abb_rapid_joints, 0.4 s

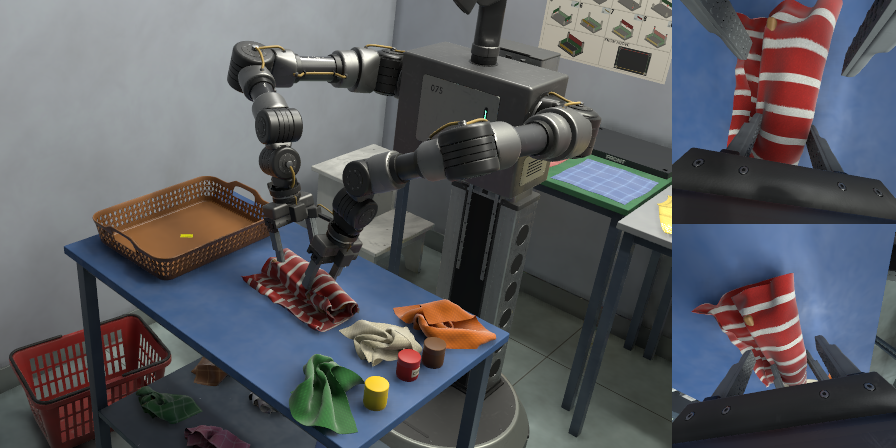R joints 97 26 -108 100 -60 11 84, 518 -124 90, -5 27 -96, -99 14 9, 84. L joints 98 0 -120 93 -44 -3 83, 523 -45 46, 15 -28 -95, -97 14 -20, 60. Torso joints 705. Base. Camera 1591 918 947, -67 -58 -47, -68 73 7
T_ROB_R: MoveAbsJ [97.5,26.2,-108.4,100.2,-59.6,11.2,84.0], vmax, fine, tool0;
T_ROB_R: g_MoveTo 83.6;
T_ROB_L: MoveAbsJ [98.2,0.4,-119.8,93.2,-44.2,-3.2,83.3], vmax, fine, tool0;
T_ROB_L: g_MoveTo 59.8;
Set_torso [705.5];
Set_base [0.0,0.0,0.0];

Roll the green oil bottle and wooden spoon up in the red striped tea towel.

T_ROB_R: MoveAbsJ [98.3,27.6,-108.9,113.2,-58.5,-7.5,90.6], vmax, fine, tool0;
T_ROB_L: MoveAbsJ [97.0,-1.9,-119.1,80.0,-47.7,17.3,78.9], vmax, fine, tool0;
T_ROB_L: g_MoveTo 49.9;
Set_base [0.2,0.0,0.0];
